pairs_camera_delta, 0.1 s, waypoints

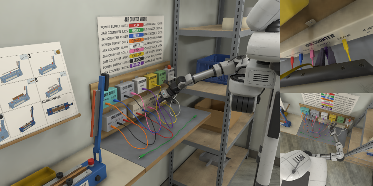R 109 69 1557, -66 59 47, 59 2 81, 11. Base. Camera 654, -1 -95 -32

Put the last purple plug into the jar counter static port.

position x=-7 y=-2 z=+5 rotation rx=+0.2 ry=+0.0 rz=+0.2 grip=-10 | base forward=+0 left=+0 turn_left=+0.0
